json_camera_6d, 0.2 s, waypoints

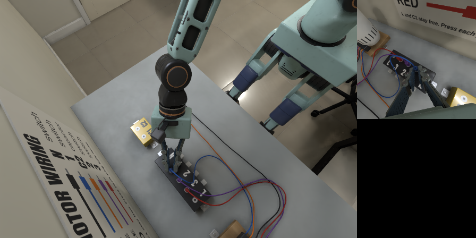R -21 135 539, -3 84 54, -100 -7 5, 11. Camera 620, -2 -39 -92
{"arm": {"position": [-0.021, 0.135, 0.539], "rotation": [-0.078, 0.535, -0.842, -0.997, -0.067, 0.049], "gripper": 0.011}}

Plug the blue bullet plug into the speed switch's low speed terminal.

{"arm": {"position": [-0.021, 0.140, 0.549], "rotation": [-0.078, 0.537, -0.840, -0.997, -0.067, 0.051], "gripper": 0.000}}
